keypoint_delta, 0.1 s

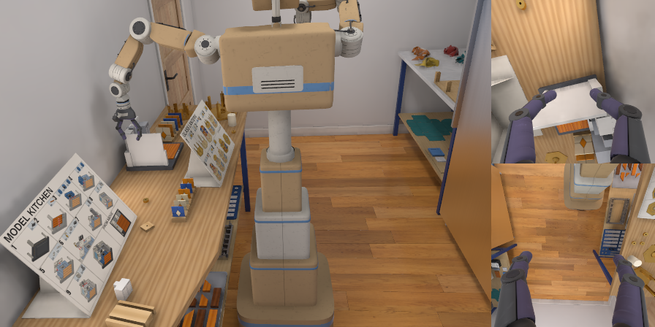R 251 560 1963, 0 100 0, -100 0 8, 126, tips 0 -74 146, 0 74 147. L -582 752 1661, 0 100 0, -96 0 28, 53, tips 0 35 146, 0 -34 147. Base. Camera 959, -3 49 87, 100 7 0

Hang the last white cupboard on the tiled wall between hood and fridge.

R500500501499500499499500499i500500500 L503507492497500502505500498t500500500i500500500 B500500500
